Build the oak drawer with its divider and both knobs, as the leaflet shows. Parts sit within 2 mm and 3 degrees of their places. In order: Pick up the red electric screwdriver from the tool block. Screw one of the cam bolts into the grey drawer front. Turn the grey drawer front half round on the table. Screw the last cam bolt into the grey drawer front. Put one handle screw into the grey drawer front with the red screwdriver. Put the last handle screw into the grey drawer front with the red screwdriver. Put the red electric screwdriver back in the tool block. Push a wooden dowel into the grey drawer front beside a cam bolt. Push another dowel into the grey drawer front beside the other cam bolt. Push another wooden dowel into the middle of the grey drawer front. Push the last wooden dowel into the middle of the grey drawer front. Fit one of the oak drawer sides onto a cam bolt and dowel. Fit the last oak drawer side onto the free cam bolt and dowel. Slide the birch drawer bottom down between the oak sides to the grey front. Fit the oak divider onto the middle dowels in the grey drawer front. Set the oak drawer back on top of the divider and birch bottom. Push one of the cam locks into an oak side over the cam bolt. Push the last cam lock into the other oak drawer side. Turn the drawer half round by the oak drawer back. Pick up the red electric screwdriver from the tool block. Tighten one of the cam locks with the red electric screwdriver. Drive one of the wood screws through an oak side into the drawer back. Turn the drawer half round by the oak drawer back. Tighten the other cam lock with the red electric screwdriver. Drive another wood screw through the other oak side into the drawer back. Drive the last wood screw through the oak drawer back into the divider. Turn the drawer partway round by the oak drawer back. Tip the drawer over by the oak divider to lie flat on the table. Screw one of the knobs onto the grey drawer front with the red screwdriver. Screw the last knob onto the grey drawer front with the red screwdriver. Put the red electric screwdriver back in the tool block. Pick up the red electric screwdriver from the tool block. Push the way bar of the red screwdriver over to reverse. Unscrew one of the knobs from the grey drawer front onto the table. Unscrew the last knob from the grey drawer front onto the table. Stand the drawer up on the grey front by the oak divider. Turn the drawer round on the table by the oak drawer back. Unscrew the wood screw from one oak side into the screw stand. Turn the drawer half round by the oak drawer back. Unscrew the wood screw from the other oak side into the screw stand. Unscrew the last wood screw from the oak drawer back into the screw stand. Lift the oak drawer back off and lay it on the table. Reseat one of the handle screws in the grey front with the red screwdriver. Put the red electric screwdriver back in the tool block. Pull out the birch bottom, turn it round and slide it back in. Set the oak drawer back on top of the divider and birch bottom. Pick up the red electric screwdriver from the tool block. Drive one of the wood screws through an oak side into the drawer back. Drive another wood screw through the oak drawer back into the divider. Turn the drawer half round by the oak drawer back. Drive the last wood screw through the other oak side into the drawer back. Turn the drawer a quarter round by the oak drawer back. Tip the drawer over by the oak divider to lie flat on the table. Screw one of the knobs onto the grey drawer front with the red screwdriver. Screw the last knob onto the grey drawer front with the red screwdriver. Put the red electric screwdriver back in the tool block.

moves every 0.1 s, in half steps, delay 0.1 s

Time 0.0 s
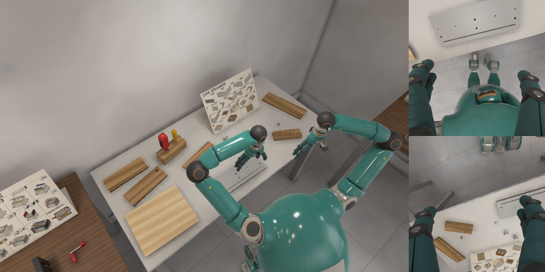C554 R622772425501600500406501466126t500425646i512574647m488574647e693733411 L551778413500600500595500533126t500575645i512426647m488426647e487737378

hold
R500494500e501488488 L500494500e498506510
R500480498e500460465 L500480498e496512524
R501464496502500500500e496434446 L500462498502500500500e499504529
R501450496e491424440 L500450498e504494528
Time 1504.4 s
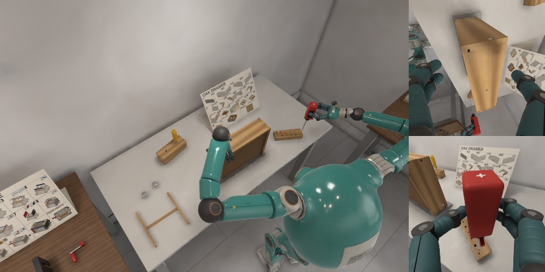C554 R650788504412530537538498593034t500479642i512530648m488530648e756756434 L518768428511593535457473586110t500564645i512437647m488437647e499730335

R500498498
hold
hold
R496498501492502500500 L510500509498500500500
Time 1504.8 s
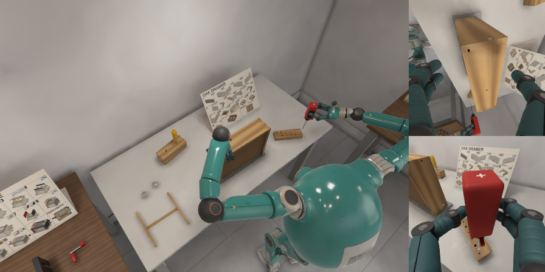C554 R650788504412530537538498593034t500479642i512530648m488530648e756756434 L518768428511593535457473586110t500564645i512437647m488437647e499730335

R493498503484504500500 L524500522496498501500
R486496505469506499500e485466521 L544502541491496502500
R482496506459510501500e477460528 L559502553489494504500
R480494508453512499500e477466529 L566502559489494504500
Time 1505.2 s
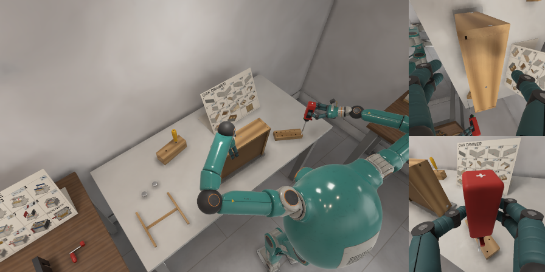C554 R647788505413536534541513590034t500479642i512530648m488530648e754752437 L525768434510595531455477586110t500564645i512437647m488437647e498729343

R482494506453514497500e482482525 L565502556489496504500
R480490506454516495500 L566500559487496503500
R478494507450518494500 L573502564485494503500
R475490509446520494500 L582502573487492503500e544476621
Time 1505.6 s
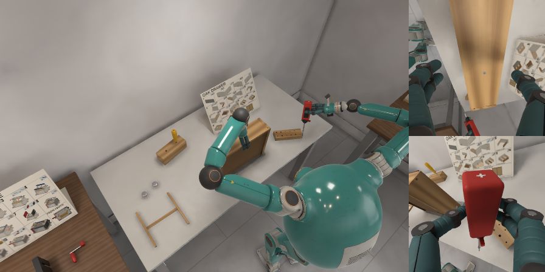C554 R644788506417548530550538578034t500479642i512530648m488530648e750747442 L537768444507597523453483587110t500564645i512437647m488437647e500725365

R475492509445522491500 L583504575487492503500
R475490509445526489500 L584502573485494503500
R475490509447528488500 L582502573485494503500
R475490509448530486500 L578502570487494503500
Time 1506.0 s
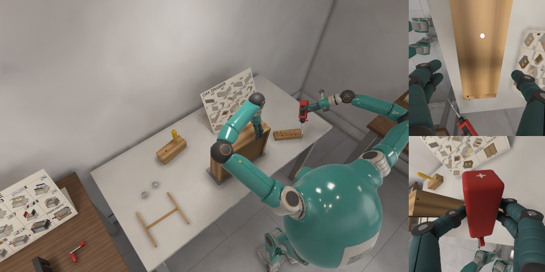C554 R639786508426565519566561544034t500479642i512530648m488531648e743750452 L557769462503599510448493585110t500564645i512437647m488437647e511721391

R476492507448532484500 L575502567487494503500
R474492506451534482500 L565502556489494504500
R473492508453536481500 L548502540493496503500
R473492508456538479500 L526500522498498501500
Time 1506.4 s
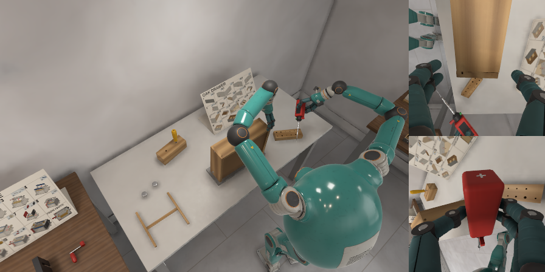C554 R635786509437577509578562508034t500479642i512530648m488531648e732751462 L571769474501600501445499583110t500564645i512437647m488437647e529721411

R474492506458538478500 L508500508
R474494506460540478500
R476494507464540477500
R478494507467540476500 L500500500
